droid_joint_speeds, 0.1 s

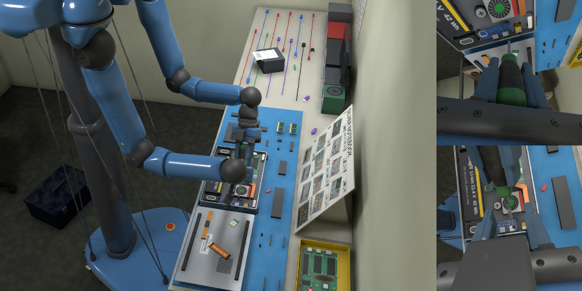R joints 11 8 96 43 -107 -89, 477 -145 166, 0 66 -75, 100 0 0, 41. L joints -23 12 93 31 -90 -88, 473 -78 165, 0 -56 -83, 90 -36 24, 30. Torso joints 835. Base. Camera 624 -1194 1259, -15 73 -67, 98 20 -1

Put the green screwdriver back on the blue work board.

[0.00, 0.00, 0.00, 0.00, 0.00, 0.00, 0.56, 0.07, -0.03, -0.20, 0.45, 0.35, 0.84, 0.79, 0.000, 0.000, 0.000, 0.00]
